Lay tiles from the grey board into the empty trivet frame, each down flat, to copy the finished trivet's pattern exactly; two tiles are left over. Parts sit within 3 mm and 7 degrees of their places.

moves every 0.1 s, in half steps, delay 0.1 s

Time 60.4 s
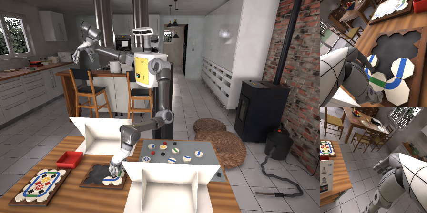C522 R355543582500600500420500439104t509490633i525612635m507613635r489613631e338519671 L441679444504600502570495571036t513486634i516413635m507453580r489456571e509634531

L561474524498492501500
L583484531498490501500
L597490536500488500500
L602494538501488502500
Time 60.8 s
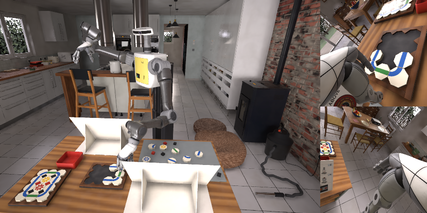C522 R355543582500600500420500439104t509490633i525612635m507613635r489613631e338519671 L455675449503600501566497575036t513486634i516413635m507453580r489456571e522637539

L603500540501488502500e562512558
L602500538500488500500
L602500538500486500500
L604500538498486501500
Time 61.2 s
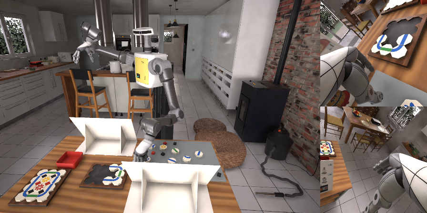C522 R355543582500600500420500439104t509490633i525612635m507613635r489613631e338519671 L477674456502600501558498581036t513486634i516413635m507453580r489456571e536638552

L605500539498488501500
L602498538500488500500
L602498538500488500500
L602500538500486500500
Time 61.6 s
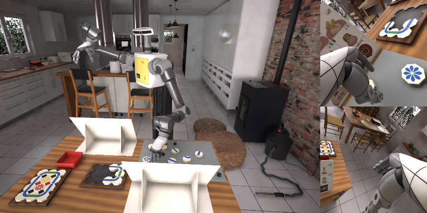C522 R355543582500600500420500439104t509490633i525612635m507613635r489613631e338519671 L499674464501600500550499587036t513486634i516413635m507453580r489456571e550636565

L602500538499486503500
L602498538499488503500e540484561
L602498538498488501500e536482558
L599500537500488500500
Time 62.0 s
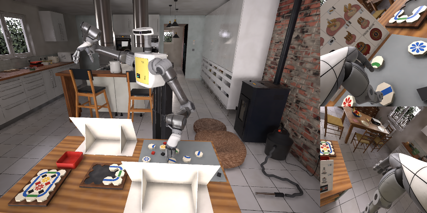C522 R355543582500600500420500439104t509490633i525612635m507613635r489613631e338519671 L521674472500600499542501591036t513486634i516413635m507453580r489456571e559633579

L589500533500488500500
L576502530498490501500
L561504524498492501500
L545506518
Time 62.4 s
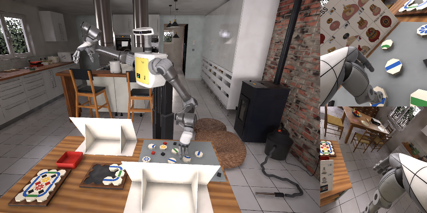C522 R355543582500600500420500439104t509490633i525612635m507613635r489613631e338519671 L539675478499600498534502594036t513486634i516413635m507453580r489456571e566628588

L527506512499496498500
L511502506499498498500
hold
hold
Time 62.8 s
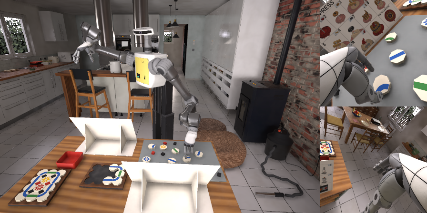C522 R355543582500600500420500439104t509490633i525612635m507613635r489613631e338519671 L544676480499600498532502595036t513486634i516413635m507453580r489456571e566627590

L501498502
Le522484495
Le563446485
L501498502e589416474
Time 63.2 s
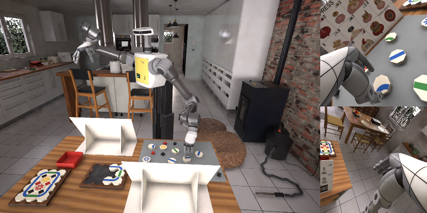C522 R355543582500600500420500439104t509490633i525612635m507613635r489613631e338520671 L543676480500600498532502595036t513485634i516413635m507453580r489456571e573622589

Le588404466
Le577402457
Le566404451
Le553408446
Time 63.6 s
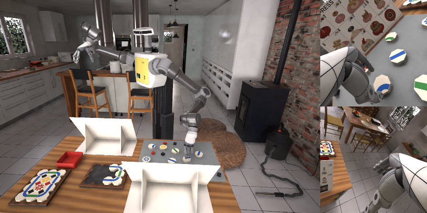C522 R355543582500600500420500439104t509490633i525612635m507613635r489613631e338520671 L544676480500600498532502595036t513485634i516413635m507453580r489456571e589602580

Le541414445
Le531420445
Le522428445
Le515432445
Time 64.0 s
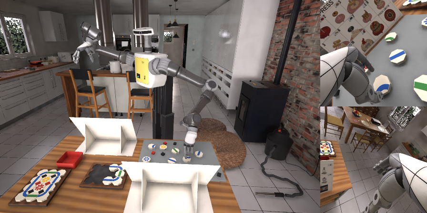C522 R355543582500600500420500439104t509490633i525612635m507613635r489613631e338519671 L544676480500600498532502595036t513485634i516413635m507453580r489456571e596585569

Le509448455
L502498504
hold
hold
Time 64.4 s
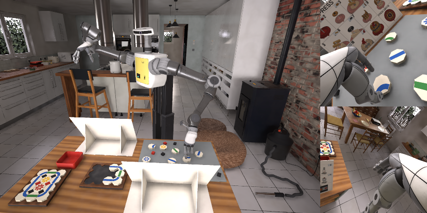C522 R355543582500600500420500439104t509490633i525612635m507613635r489613631e338520671 L544676480500600498532502595036t513485634i516413635m507453580r489456571e597578563

L499518503
L498538501501498502500
L498540501
L499528503
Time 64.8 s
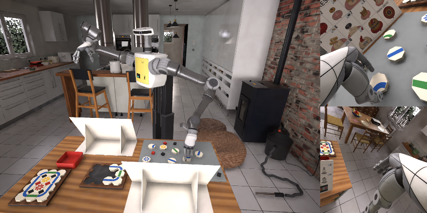C522 R355543582500600500420500439104t509490633i525612635m507613635r489613631e338520671 L543682480499600499532502595036t513485634i516413635m507453580r489456571e595584564

L499514503
hold
hold
L502496504
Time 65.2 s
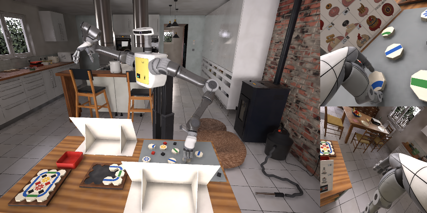C522 R355543582500600500420500439104t509490633i525612635m507613635r489613631e338520671 L543684480499600499532502595036t513486634i516413635m507453580r489456571e595586564

Li500502500
Lt500497500i500505500
Lt501493500i500509500
Lt501490500i500505500
Lt499500500i501501500
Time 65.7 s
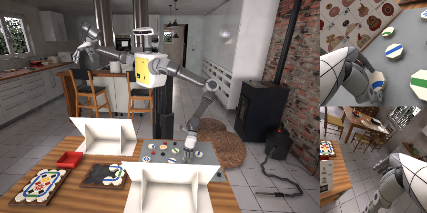C522 R355543582500600500420500439104t509490633i525612635m507613635r489613631e338520671 L543684480499600499532502595031t513483634i516418635m507453580r489456571e595586564

Lt499497499i501506499m500500498r500500498
L501496502t500495499i501509499m500500496r500500497
L501480502t500494499i501507499r500500497
L494462501t501491499i501508499m500500497r500500497
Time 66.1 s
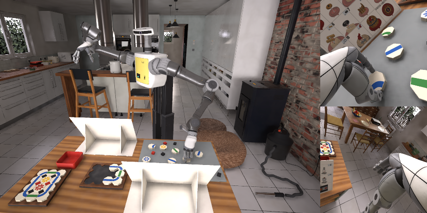C522 R355543582500600500420500439104t509490633i525612635m507613635r489613631e338520671 L543684480499600499531502595031t513483634i516419635m507453577r489456569e595585564

L466454491498504501500t501490499m500500497r500500497e503466468
L435456481498506501500t500491499m500500497r500500497e495474448
L411468471500508500500t500491499i500508499m500500497r500499497e480498434
L400482467500510500500t500491499m500500497r500499497e470516430
